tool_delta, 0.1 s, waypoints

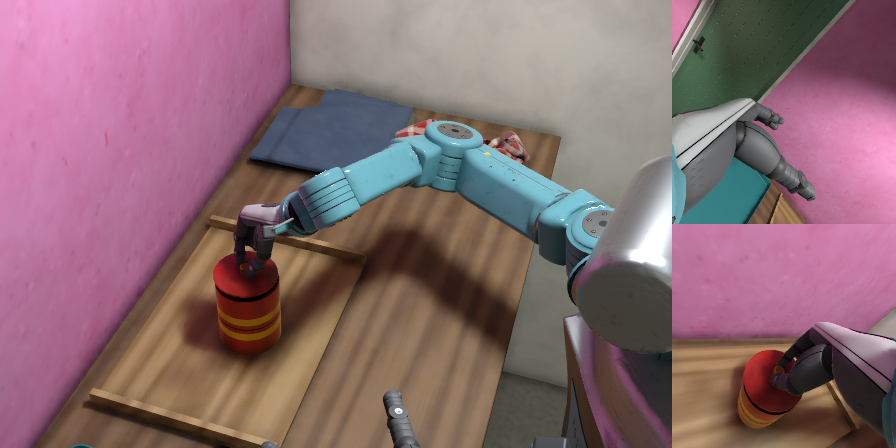R -124 944 988, -30 94 -16, -51 -2 86, 4, tips 15 34 124, 16 61 125, 7 45 63. L 7 626 454, -47 5 88, 88 -3 47, 96, tips 15 12 123, 21 -106 124, 4 -106 125. Base. Camera 1906, 1 66 75, 100 -1 0

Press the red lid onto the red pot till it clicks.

R494500513500500500497t501509497i501491497m500500500 L500500500 B500500500
